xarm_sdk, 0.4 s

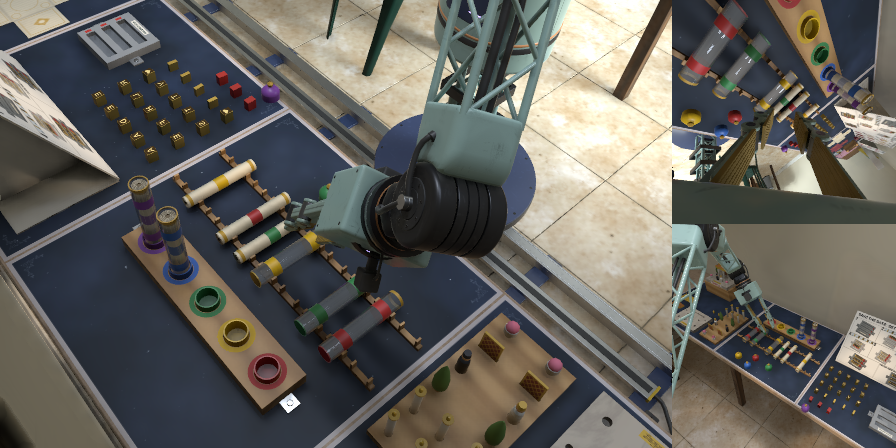R 826 288 149, -5 -64 -77, 61 -63 48, 41. Base. Camera 1202 711 896, -43 -43 -79, -75 66 5
arm.set_servo_cartesian([826.0, 288.2, 149.3, 147.8, 25.0, 29.2])
arm.set_gripper_position(198)
base.move(0.0, 0.0, 0.0)

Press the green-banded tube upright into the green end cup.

arm.set_servo_cartesian([784.1, 325.6, 119.2, 166.0, 8.8, 13.6])
base.move(0.1, 0.0, 0.0)
